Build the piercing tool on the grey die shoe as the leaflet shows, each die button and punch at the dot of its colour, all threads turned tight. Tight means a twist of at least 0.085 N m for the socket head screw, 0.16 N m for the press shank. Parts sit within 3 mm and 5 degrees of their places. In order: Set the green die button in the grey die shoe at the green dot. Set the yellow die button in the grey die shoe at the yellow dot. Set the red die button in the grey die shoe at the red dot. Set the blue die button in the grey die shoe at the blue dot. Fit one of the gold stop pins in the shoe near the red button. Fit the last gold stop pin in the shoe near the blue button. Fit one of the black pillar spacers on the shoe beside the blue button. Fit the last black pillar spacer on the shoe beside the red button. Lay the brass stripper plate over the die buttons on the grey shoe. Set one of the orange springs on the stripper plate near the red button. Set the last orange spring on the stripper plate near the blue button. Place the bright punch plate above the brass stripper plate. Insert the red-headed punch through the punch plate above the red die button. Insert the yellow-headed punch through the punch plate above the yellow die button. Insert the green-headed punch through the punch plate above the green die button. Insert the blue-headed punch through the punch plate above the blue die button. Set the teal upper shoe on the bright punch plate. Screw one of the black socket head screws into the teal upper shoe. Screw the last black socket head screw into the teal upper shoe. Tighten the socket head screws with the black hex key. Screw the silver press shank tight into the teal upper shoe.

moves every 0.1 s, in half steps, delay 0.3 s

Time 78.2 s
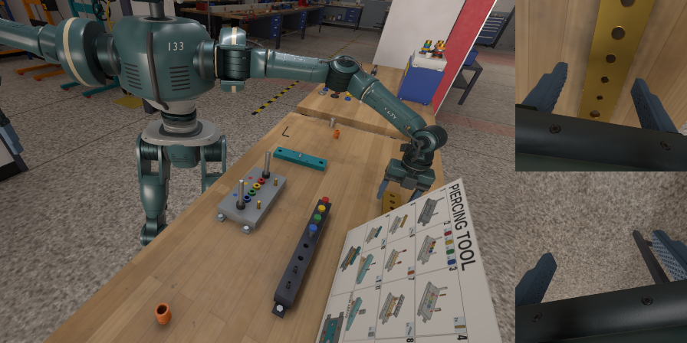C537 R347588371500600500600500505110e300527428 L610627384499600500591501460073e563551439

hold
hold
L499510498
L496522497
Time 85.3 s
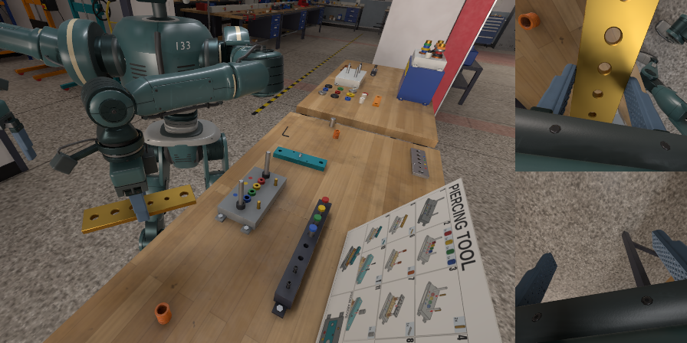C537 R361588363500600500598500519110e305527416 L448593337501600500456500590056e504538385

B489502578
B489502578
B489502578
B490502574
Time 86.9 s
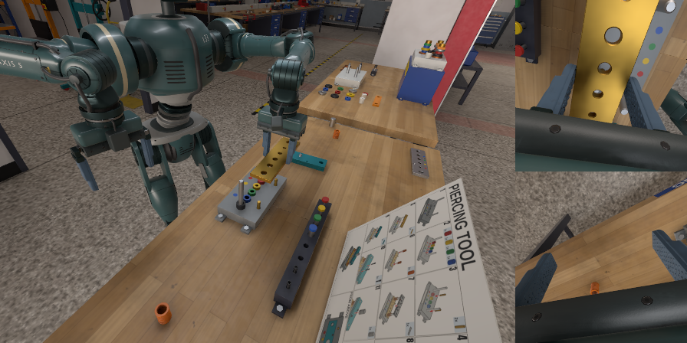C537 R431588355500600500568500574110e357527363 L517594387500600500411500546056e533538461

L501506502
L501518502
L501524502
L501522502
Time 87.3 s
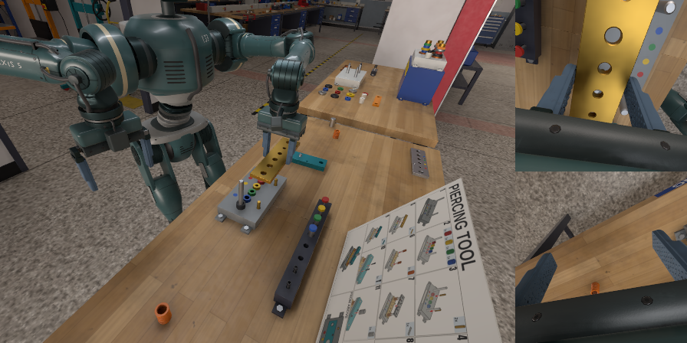C537 R431588355500600500568500574110e357528363 L517594387501600500411500546056e533538460

L501510502
hold
L498494501
hold
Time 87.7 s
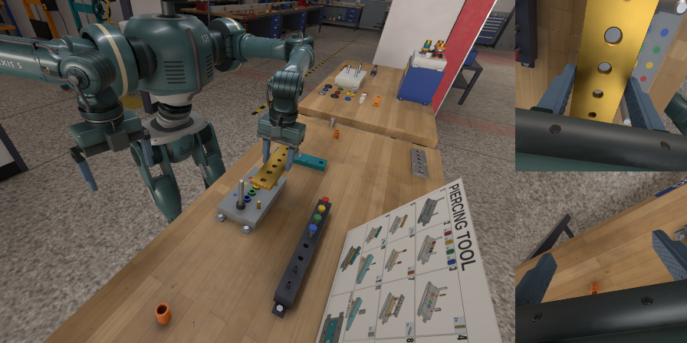C537 R431588355500600500568500574110e357528363 L517600387500600500411500546056e533541460

L496494502
L480494509498500501500
L459494520
L440496528498500501500
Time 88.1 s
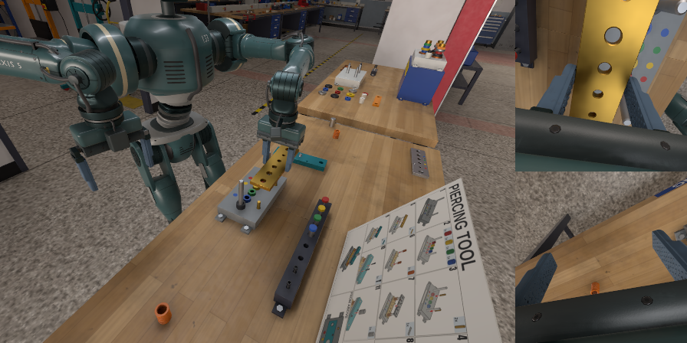C537 R431588355500600500568500574110e357528363 L517600387501600500411500546056e533542461

L436502530
L455512522499500503500
L477520512
L493518504
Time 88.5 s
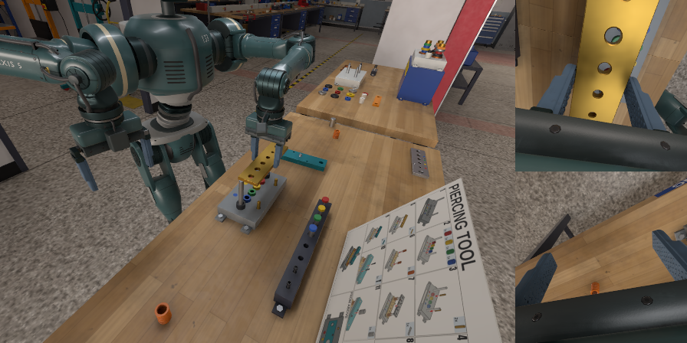C537 R431588355500600500568500574110e357528363 L507600391500600499411501546056e535541462

L498512501
L500510500
L500510500
hold
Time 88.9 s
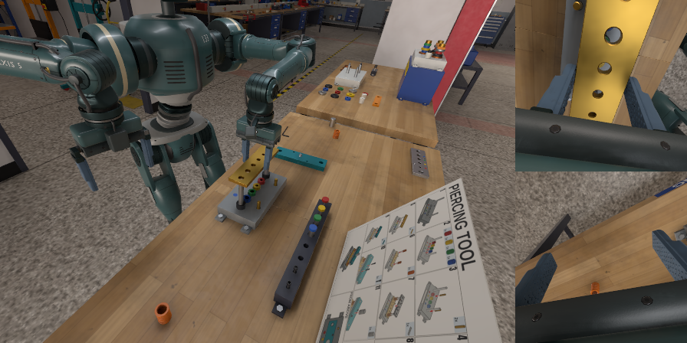C537 R431588355500600500568500574110e357528363 L503605394499600499411500546056e535543463

hold
hold
L498504501
L498514501500500500500
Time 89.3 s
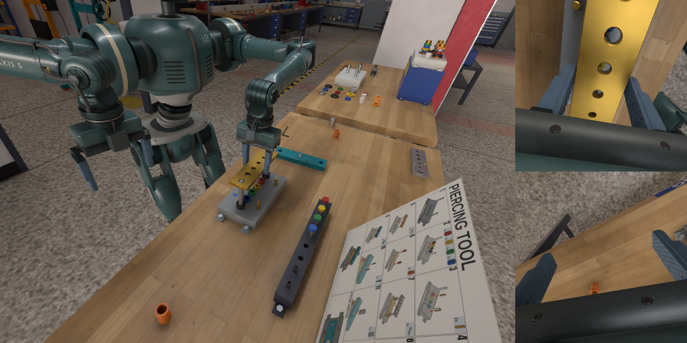C537 R431588355500600500568500574110e357528363 L503607394499600499411500545056e535544463

L498524501
L499522498
L498512501
hold
hold
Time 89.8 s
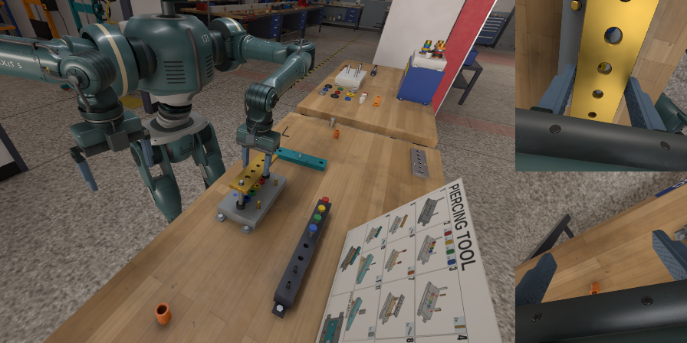C537 R431588355500600500568500574110e357528363 L503611394499600499411500545056e535546462

hold
L500504500
L500516500502500499500
L498524501
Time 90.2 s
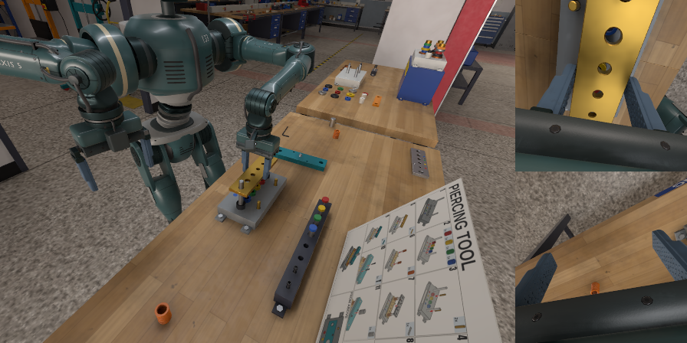C537 R431588355500600500568500574110e357528363 L503613394499600499411500545056e535547462

L500522500
L498512501
hold
hold
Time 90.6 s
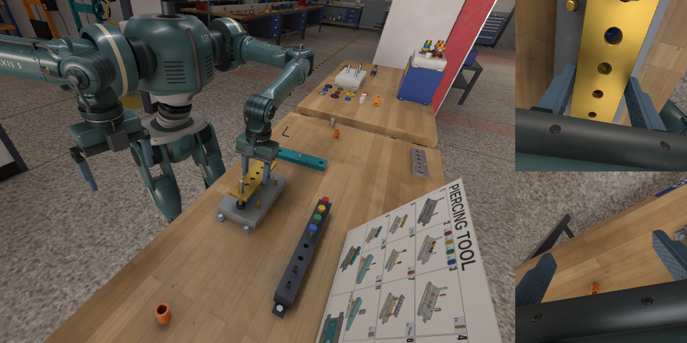C537 R431588355500600500568500574110e357528363 L503618394500600500411500545056e535549462

hold
L500504500
L500516500
L500524500
L500522500
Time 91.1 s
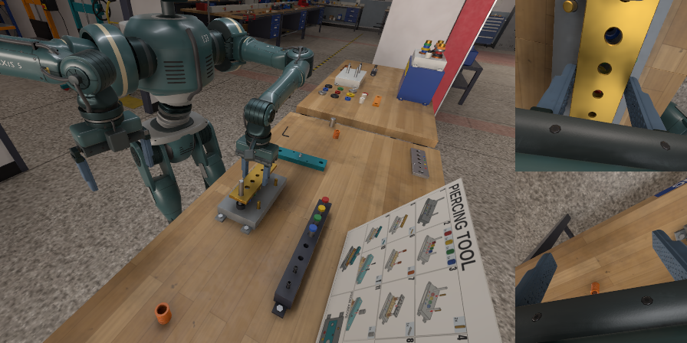C537 R431588355500600500568500574110e357528363 L503619394500600500411500545056e535551461

L498512501
hold
hold
L500498500
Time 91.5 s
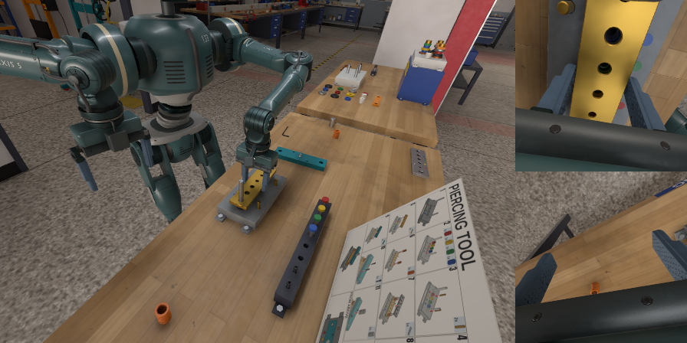C537 R431588355500600500568500574110e357528363 L503625394499600500411500545056e534554461

hold
L500500500498500501500
hold
L500502500
hold
hold
L500496500500500500500
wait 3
L500494500
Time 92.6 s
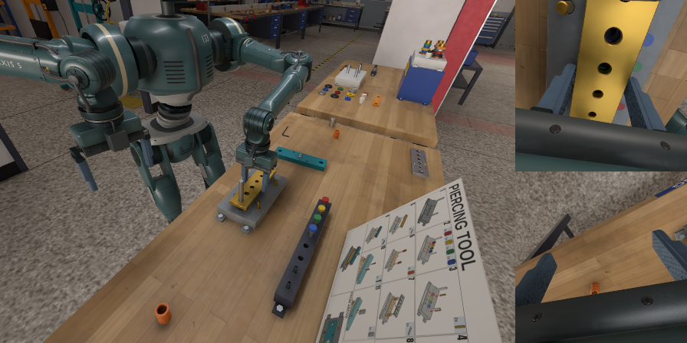C537 R431588355500600500568500574110e357528363 L503625394500600499411500545056e534554461

hold
hold
hold
L500500500500500500510
L500500500500500500509
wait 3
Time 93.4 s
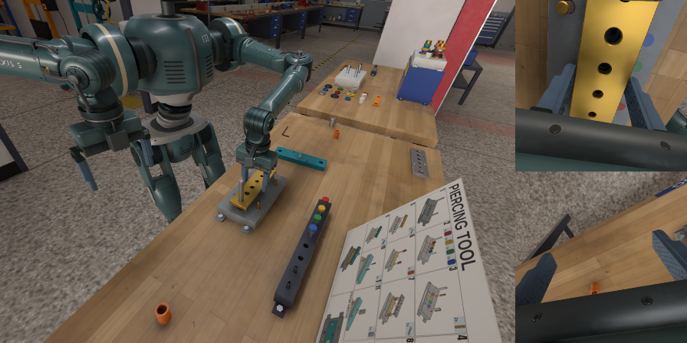C537 R431588355500600500568500574110e357527363 L503625394500600499411500545061e534554461

hold
L498482501
L501460502
L507434510
L517416518
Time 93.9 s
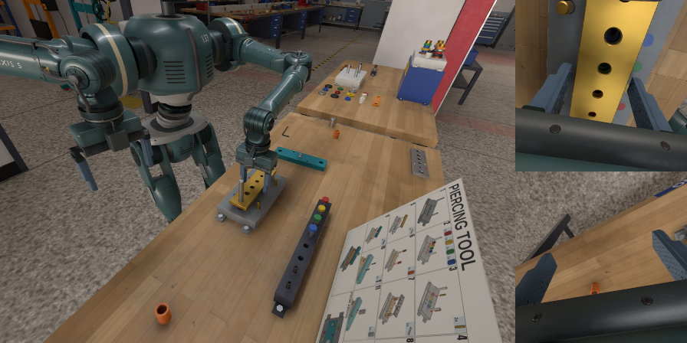C537 R431588355500600500568500574110e357527363 L503625394500600500411500545065e534554461

L533414537
L545426553
L558444569
L564464577501500502500
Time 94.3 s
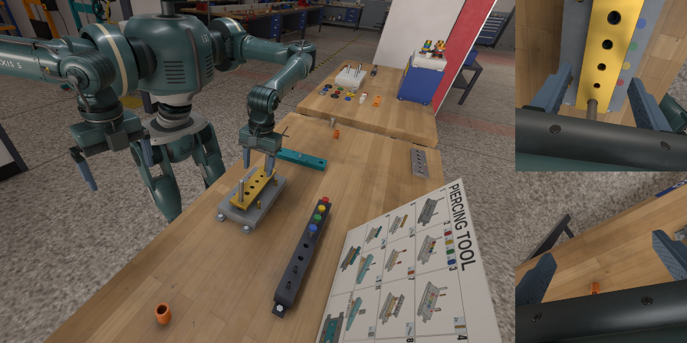C537 R431588355500600500568500574110e357528363 L506610397500600499411500545065e537547464

L568480579
L571492580
L571502582
L570508583
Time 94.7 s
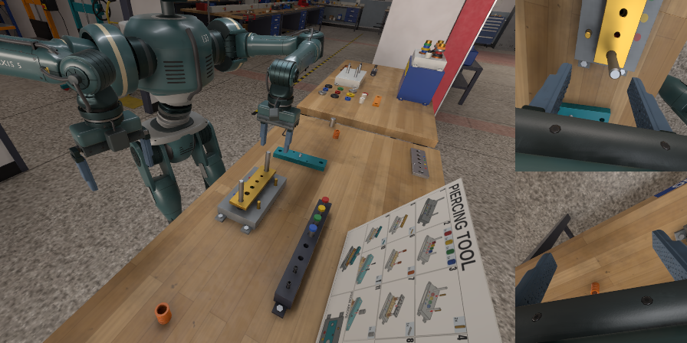C537 R431588355500600500568500574110e357528363 L520598414499600499411500545065e547540485

L570514583e510504595
L569518581
L569520581
L569524581502500499478
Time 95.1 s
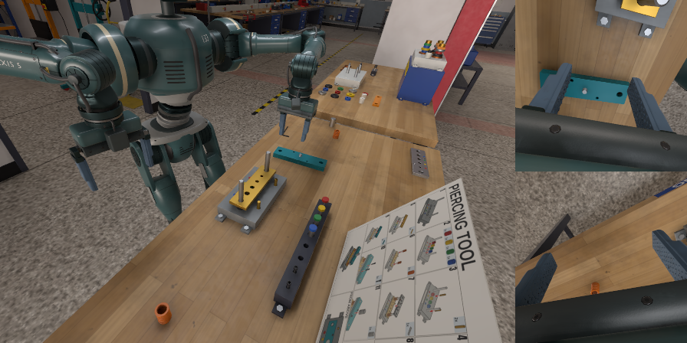C537 R431588355500600500568500574110e357528363 L534599429499600499411500545065e551542501

L571526580
L569526581
L568526579
L568528579
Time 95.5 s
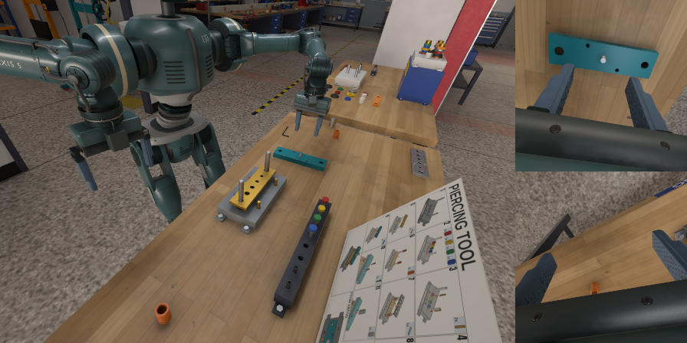C537 R431588355500600500568500574110e357528363 L549604447499600499411500545055e551544520

L568528579e479504557
L569528581
L568526579500500500500
L567528578
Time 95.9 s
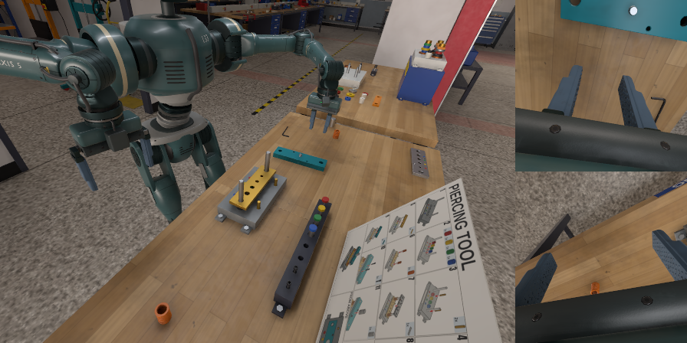C537 R431588355500600500568500574110e357528363 L564610464499600499411500545043e547548536

L568528579
L568530579
L567532578
L560532570
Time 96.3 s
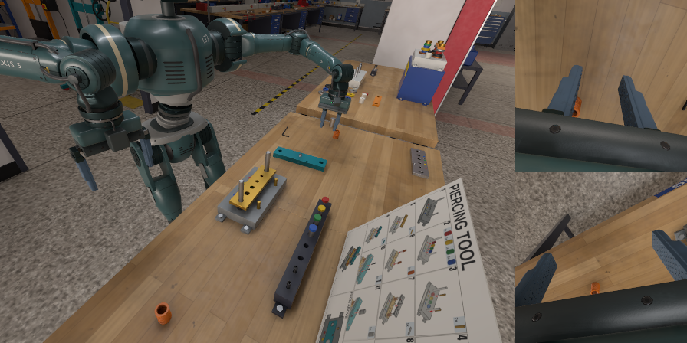C537 R431588355500600500568500574110e357528363 L579616481499600499411500545043e543549545

L546528555
L531522536
L517514518
hold
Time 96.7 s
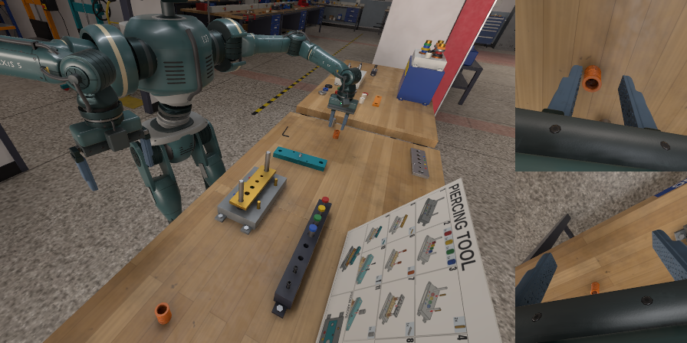C537 R431588355500600500568500574110e357528363 L593623497499600499411500545043e541551549

L500500500
hold
L500502500
L502516499502500499500
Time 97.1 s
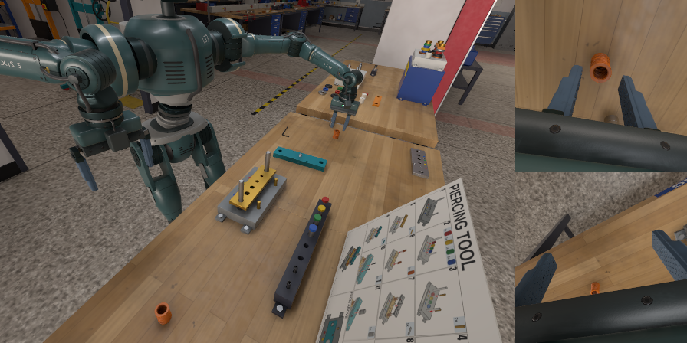C537 R431588355500600500568500574110e357528363 L596625500499600499411500545043e541552549

L501530497
L499536498
L500532500
L500518500
hold
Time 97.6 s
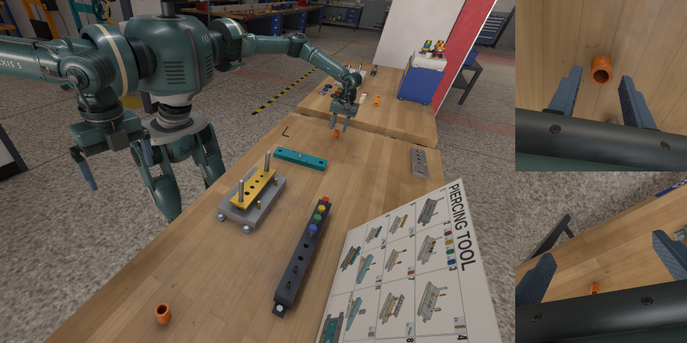C537 R431588355500600500568500574110e357528363 L596629500500600500411500545043e541553548

L500500500
L500500500500500500473
hold
hold
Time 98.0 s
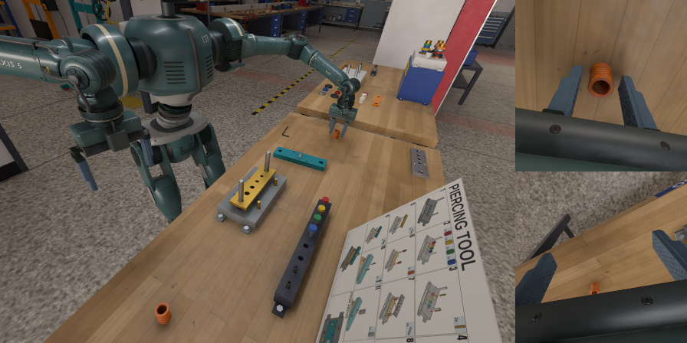C537 R431588355500600500568500574110e357528363 L596633500500600500411500545043e542554547

hold
hold
hold
hold
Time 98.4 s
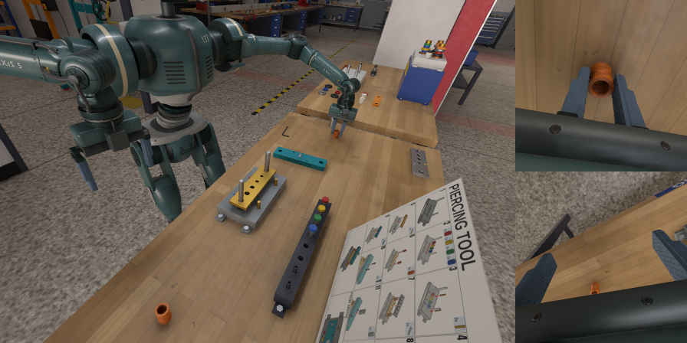C537 R431588355500600500568500574110e357528363 L596633500500600500411500545026e542554547

hold
L499480498
L493460492e496484509
L473454471e496482509
L451458447e499488503
L435466430e502492499
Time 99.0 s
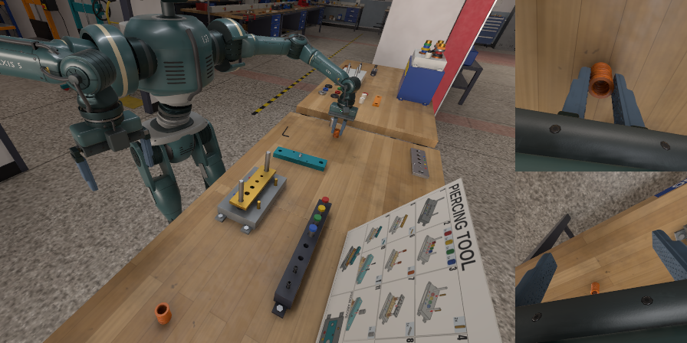C537 R431588355500600500568500574110e357528363 L596630500500600500411500545025e542554547

L429468423e506492490
L426472422500500500500
L428472421
L427472419
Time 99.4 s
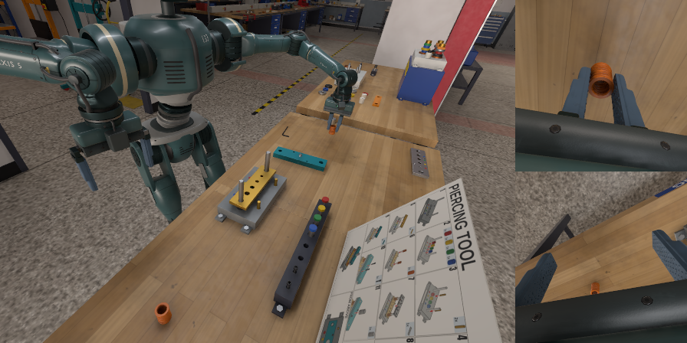C537 R431588355500600500568500574110e357528363 L585622488500600500411500545025e541551548

L428472421
L426472422
Re500500500 L426472422e521484443
L428472421e520480437
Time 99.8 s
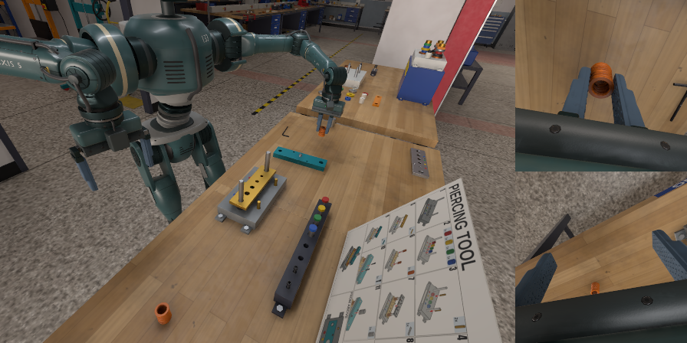C537 R431588355500600500568500574110e357527363 L568616471500600500411500545025e544550543

L428474421
L425474420
L428472421
L428474421
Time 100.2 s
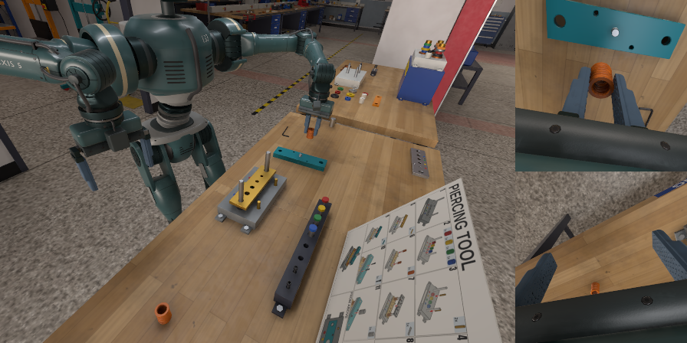C537 R431588355500600500568500574110e357528363 L552610454500600501411500545025e549547531

L426474417
L428474421e495480407
L428474421e489478408
L426478422e482480407
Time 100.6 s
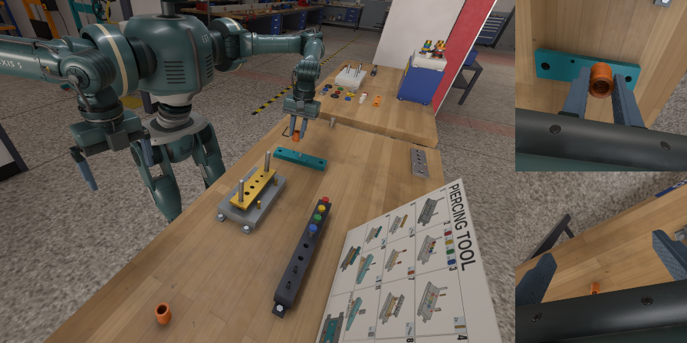C537 R431588355500600500568500574110e357528363 L536604437500600501411500545025e551544513

L430484424
L444490439
L462498459
L481502478
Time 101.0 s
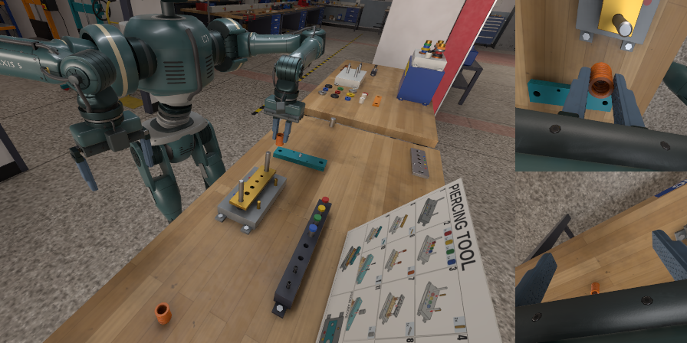C537 R431588355500600500568500574110e357528363 L520599420500600501411500545025e549540492

L494502494
hold
hold
hold
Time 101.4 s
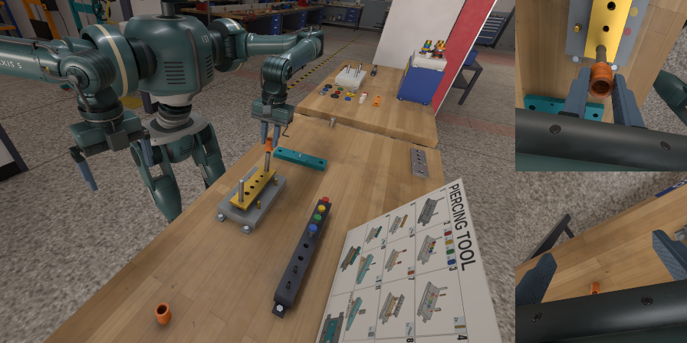C537 R431588355500600500568500574110e357528363 L513598412500600501411500545025e545539480

L500504500
L500510500499500498500
L501512502
L501510502
L500510500
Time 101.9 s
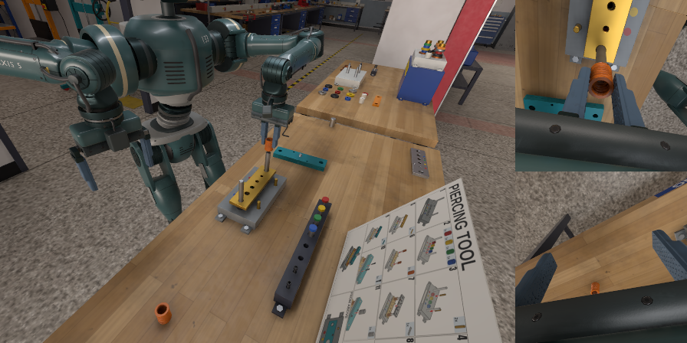C537 R431588355500600500568500574110e357528363 L513599412500600500411500545025e545540480

L500512500
L500512500
L500510500
hold
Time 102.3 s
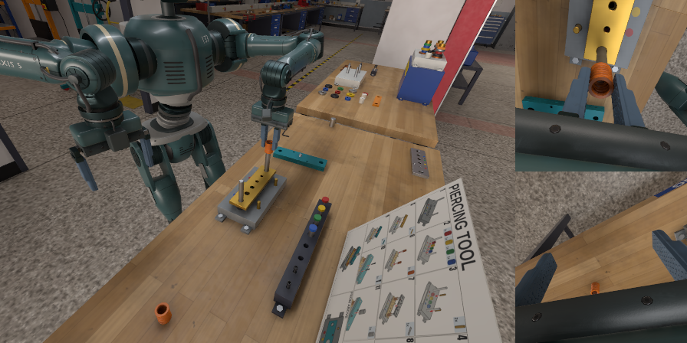C537 R431588355500600500568500574110e357528363 L513601412501600500411501545025e545541480

hold
hold
L500516500
L500534500
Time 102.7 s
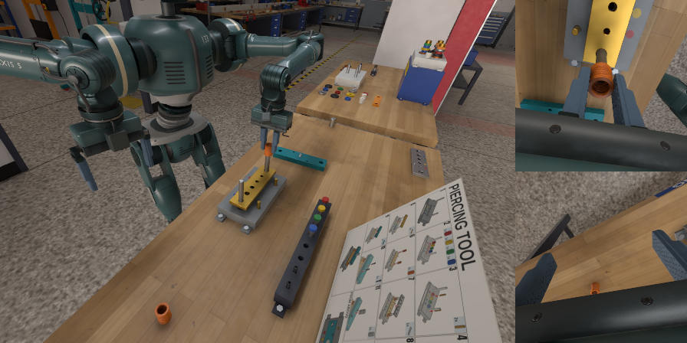C537 R431588355500600500568500574110e357528363 L513603412501600500411500545025e545542480

L501544502
L500548500
L500548500500500500500
L498544501
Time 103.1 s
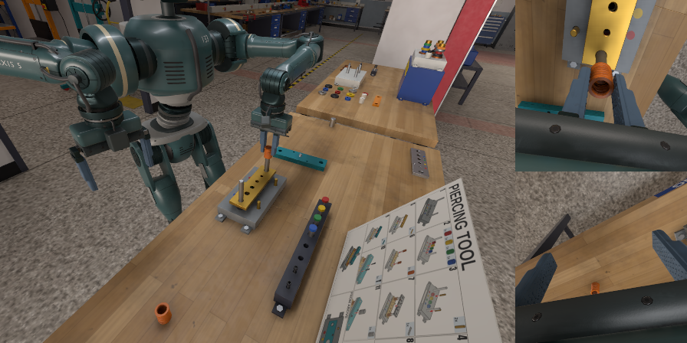C537 R431588355500600500568500574110e357528363 L513607412501600500411500545025e545544480

L501532502
L501522502
L501510502
hold
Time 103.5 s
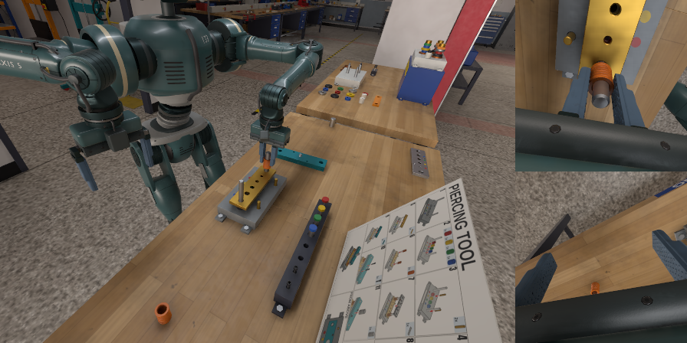C537 R431588355500600500568500574110e357528363 L513617412501600500411500546025e545549479

hold
L500500500
hold
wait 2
L500500500500500500510
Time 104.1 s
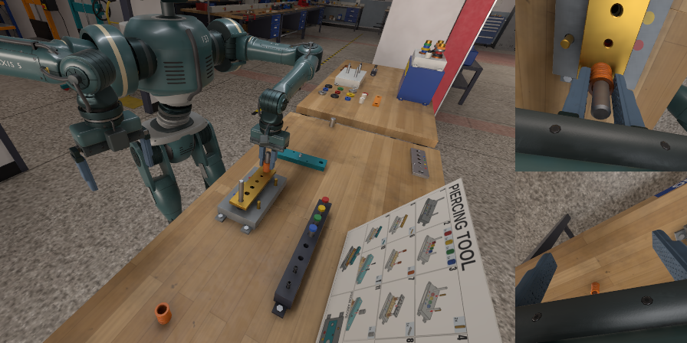C537 R431588355500600500568500574110e357528363 L513619412500600500411500545025e545550479

hold
hold
hold
hold
hold
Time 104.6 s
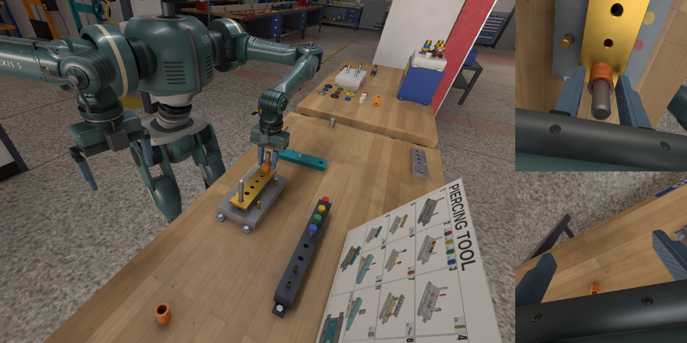C537 R431588355500600500568500574110e357528363 L513619412500600500411500545035e545550479

hold
R499500498
R498500492501504497500
R494500485503508496500
R492500477503510496500e487510505
R490502473503512494500e486508508
R488504470505514493500e480522506
R487506464506516490500e480528506
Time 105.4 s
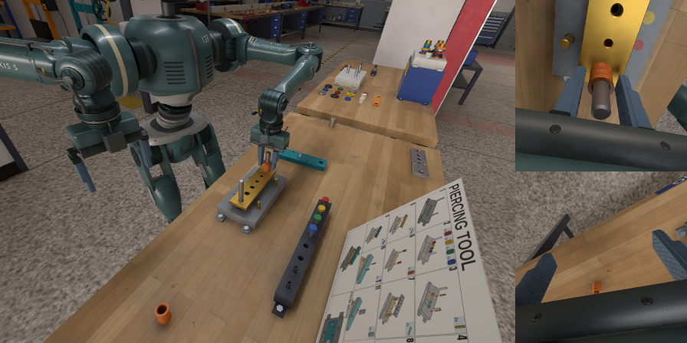C537 R430588353501600501570498572110e355530363 L513619412500600500411500545035e545550479

R485510460508518489500e479534507
R485512460508518489500e482538505
R485518460509518488500e484544504
R488524461511518487500e488552502
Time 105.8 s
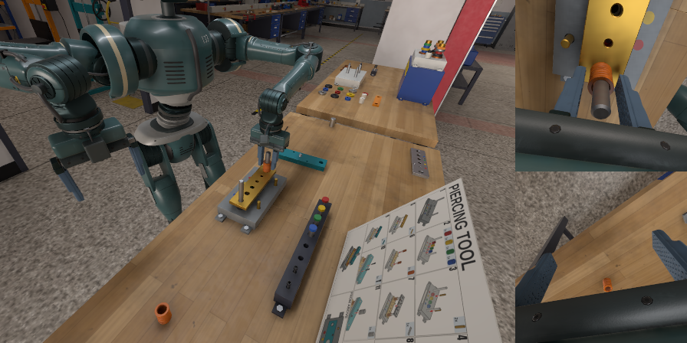C537 R428589347507600505576491564110e351534364 L513619412500600500411500545035e545550479

R493530463514516488500e493556499
R502536465514514488500e500554496
R508544468516512487500e509556491
R517546473516510487500e516560491
